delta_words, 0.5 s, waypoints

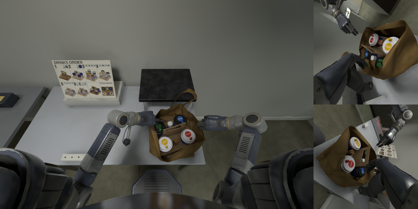R 279 637 283, -1 90 44, -100 0 -3, 50, tips 15 14 124, 23 79 125, 7 80 125, -10 40 66, -21 39 59. L -45 636 307, 0 90 44, -100 0 -1, 50, tips 15 -14 124, 24 -79 125, 6 -79 125, -10 -40 66, -22 -39 59. Base. Head 0 56. Camera 884, 0 83 56, 100 0 0

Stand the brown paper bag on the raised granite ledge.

R left 1 down 74 away 3 ccw 7t500500500i500500500m500500500r500500500l500500500 L right 10 down 78 away 5 close 4t501498500i500501500m500502500r500500500l500500500 B500500500
